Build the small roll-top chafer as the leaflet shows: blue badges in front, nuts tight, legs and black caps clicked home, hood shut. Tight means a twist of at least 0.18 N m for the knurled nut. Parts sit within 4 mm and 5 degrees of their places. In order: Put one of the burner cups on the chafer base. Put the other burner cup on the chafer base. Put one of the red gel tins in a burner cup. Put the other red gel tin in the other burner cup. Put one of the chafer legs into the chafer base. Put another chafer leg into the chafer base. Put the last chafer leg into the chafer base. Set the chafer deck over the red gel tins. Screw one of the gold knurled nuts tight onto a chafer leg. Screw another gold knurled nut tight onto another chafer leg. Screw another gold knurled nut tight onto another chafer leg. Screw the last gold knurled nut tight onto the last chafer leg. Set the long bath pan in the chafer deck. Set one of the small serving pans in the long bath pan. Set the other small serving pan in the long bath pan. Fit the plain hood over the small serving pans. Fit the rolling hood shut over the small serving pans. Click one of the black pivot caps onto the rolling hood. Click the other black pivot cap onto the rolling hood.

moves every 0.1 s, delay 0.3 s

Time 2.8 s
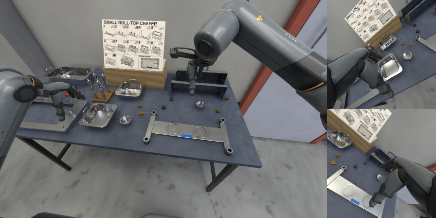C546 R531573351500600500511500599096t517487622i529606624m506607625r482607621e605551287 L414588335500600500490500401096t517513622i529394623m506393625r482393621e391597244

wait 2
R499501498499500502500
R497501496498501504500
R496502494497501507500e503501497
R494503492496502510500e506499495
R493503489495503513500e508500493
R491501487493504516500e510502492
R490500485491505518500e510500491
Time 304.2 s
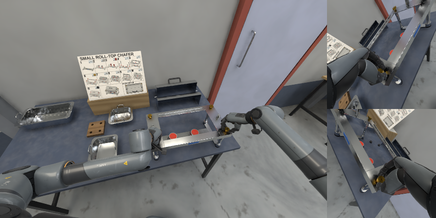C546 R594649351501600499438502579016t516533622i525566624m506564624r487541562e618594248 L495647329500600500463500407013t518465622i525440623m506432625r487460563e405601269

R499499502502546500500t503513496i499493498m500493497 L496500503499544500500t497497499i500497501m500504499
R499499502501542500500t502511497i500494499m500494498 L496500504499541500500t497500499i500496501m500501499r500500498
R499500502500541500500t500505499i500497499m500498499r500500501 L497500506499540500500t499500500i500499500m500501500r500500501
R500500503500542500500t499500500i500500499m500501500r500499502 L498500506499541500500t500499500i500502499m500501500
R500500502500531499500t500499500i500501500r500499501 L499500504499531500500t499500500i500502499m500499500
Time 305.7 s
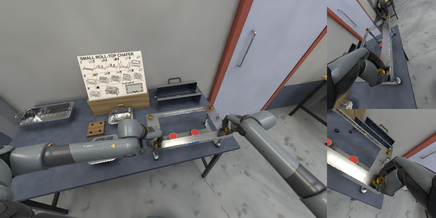C546 R593649350501600499465501594022t517528622i525566624m506567624r487541559e617598241 L494647329500600499436500423018t519469622i525438622m506431624r487460560e397590273

R499499500500450501500t502511498i500494499m500494499r500500504 L500500501501450501500t499490497i500501500m500507497r500500503
R498498500500482502500t503523493i499489497m500489496r500501498 L500500499500483501500t502478492i499510497m500513495r500500497
R500499500500526501500t503526490i499487496m500488495r500500497 L501501498500527501500t503475491i499512497m500514495r500500497e477481503
R499499499500548500500m500491496r500500497e507514461 L499500497500548501500t503477491m500514495r500500497
R498499499501552500500t502523491i499487496m500489496r500500497e495526463 L498500497499552501500t502477491r500500497
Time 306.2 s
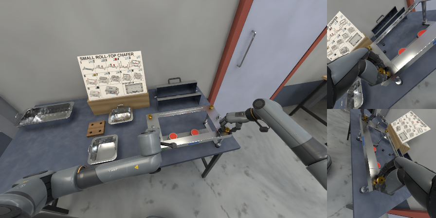C546 R593649350500600499410501544017t518530623i525565624m506564623r487541564e617590254 L494647329501600500507500400015t517467622i525438623m506433624r487460565e412609267

R498499501501552501500t502522492 L498501499499553500500t501480493
R499499502501552501500t502520493i499488497m500489496r500500497e479531480 L498502500499553500500t500483494i500505498m500512496r500500497
R499499501501550500500t502519493i499489497m500490496 L498502501499549500500t500486495i500503499m500510497
R499499502501545500500t502517495i499491498m500492497r500501497 L498502502499544500500t499488496i500501500m500508498r500499498
R500499502501541500500t502512497i499493498m500494498 L498502503499541500500t499492497i501500500m500506498e508467528
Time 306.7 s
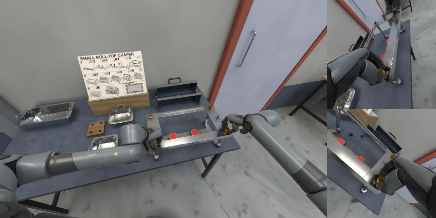C546 R593649351500600499483501599016t517532622i525565624m506564624r487541560e614602240 L494647329499600501423500437013t518466622i525440623m506433624r487460560e396585275

R500500502500542500500t501505498i500498499m500498499r500500501 L498502504499541500500t499497499m500502499
R501500502500542499500t500500499i500501500m500501500 L499502504499541501500t499500500m500499500r500501501
R500500502500528499500t500499500i500501500 L500501503499529500500t499501500i500500499
R500500501500495499500i500502500m500502500 L501501502499497500500t499501500i500499500m500498500
R500499500500469500500t500500499m500502500e525489485 L502501501499470500500t499501500i500499500m500498500e488503486
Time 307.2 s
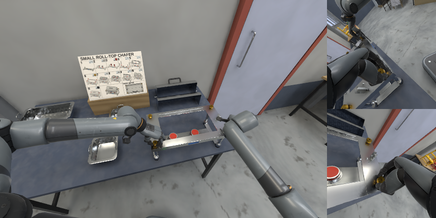C545 R593649351499600500561500579019t517530623i525566624m506565624r487541559e597615244 L493647329499600501401499512016t519468622i525439623m506433624r487459558e400569290

R501499498500459500500t500501499i500501500m500501500 L503500499500461499500m500498500e485517476
R501500499500457500500i500499500 L503500498501459499500
R500500500500456500500 L503500499500458500500m500501500
R499500500500452500500 L504500500500454500500m500503500
R499500500500450501500 L504500500501450499500t500499499
